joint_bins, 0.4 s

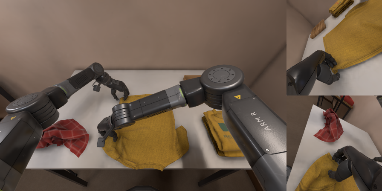R joints 93 1 -113 97 62 -41 50, 367 156 802, -9 -5 -99, 46 88 -9, 38, tips 15 20 124, 21 73 125, 4 73 125, -13 73 122, -28 76 109. L joints 77 22 -80 42 113 -67 -74, 615 137 801, 0 -1 -100, -11 99 0, 28, tips 15 -25 125, 21 -68 125, 4 -68 126, -13 -69 122, -28 -71 109. Torso joints 258. Base. Head 0 42. Camera 112 1 1348, 69 0 -72, 0 -100 0

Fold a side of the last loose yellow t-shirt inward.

126 128 127 127 126 129 129 101 128 128 128 128 128 128 128 128 128 128 128 128 128 128 128 127 126 129 124 128 128 125 76 128 128 128 128 128 128 128 128 128 128 128 128 128 128 128 128 128 128 128 128 128
